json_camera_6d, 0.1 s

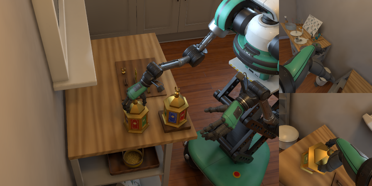R -19 70 1599, -1 71 70, -91 29 -30, 76, tips 15 2 124, 23 93 126, 6 93 126, -10 43 56, -22 42 51. L 245 105 1192, -79 29 54, 25 -66 71, 96, tips 15 12 123, 21 -106 124, 4 -106 125, -13 -107 122, -28 -104 102. Base. Camera 1298, -1 -72 -70
{"right": {"position": [-0.019, 0.070, 1.599], "rotation": [0.416, 0.643, -0.643, -0.909, 0.285, -0.303], "gripper": 0.076, "thumb": [0.015, 0.002, 0.124], "index": [0.023, 0.093, 0.126], "middle": [0.006, 0.093, 0.126], "ring": [-0.010, 0.043, 0.056], "little": [-0.022, 0.042, 0.051]}, "left": {"position": [0.245, 0.105, 1.192], "rotation": [-0.560, -0.698, -0.445, 0.250, -0.655, 0.713], "gripper": 0.096, "thumb": [0.015, 0.012, 0.123], "index": [0.021, -0.106, 0.124], "middle": [0.004, -0.106, 0.125], "ring": [-0.013, -0.107, 0.122], "little": [-0.028, -0.104, 0.102]}, "base": [0.000, 0.000, 0.000]}

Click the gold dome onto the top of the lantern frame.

{"right": {"position": [-0.018, 0.069, 1.599], "rotation": [0.416, 0.643, -0.643, -0.909, 0.284, -0.304], "gripper": 0.061, "thumb": [0.015, 0.012, 0.124], "index": [0.023, 0.088, 0.126], "middle": [0.006, 0.088, 0.125], "ring": [-0.010, 0.042, 0.056], "little": [-0.021, 0.041, 0.052]}, "left": {"position": [0.246, 0.104, 1.192], "rotation": [-0.559, -0.699, -0.446, 0.250, -0.655, 0.713], "gripper": 0.096, "thumb": [0.015, 0.012, 0.123], "index": [0.021, -0.106, 0.124], "middle": [0.004, -0.106, 0.125], "ring": [-0.013, -0.107, 0.122], "little": [-0.028, -0.104, 0.102]}, "base": [0.000, 0.000, 0.000]}
